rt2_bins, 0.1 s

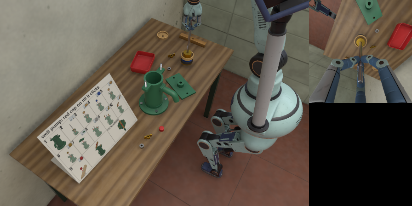R 396 -109 986, -1 0 -100, 100 3 -1, 6, tips 0 -10 146, 9 4 146, -11 8 147. Base. Camera -79 982 1897, 32 -50 -80, -84 -54 0

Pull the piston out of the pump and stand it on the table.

0 128 128 126 128 128 128 219 128 128 128 128 128 128 128 128 128 128 128 128
